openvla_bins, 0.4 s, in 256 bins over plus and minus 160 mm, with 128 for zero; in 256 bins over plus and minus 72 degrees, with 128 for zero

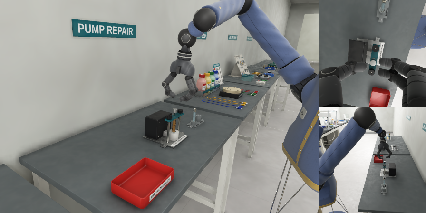R 81 -36 978, -12 92 36, 87 27 -40, 27, tips 0 -26 158, 15 24 160, -15 24 160. Camera 1289, 4 -95 -31

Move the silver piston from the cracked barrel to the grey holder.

124 143 122 123 137 125 47 128 128 128 128 128 128 128 128 128
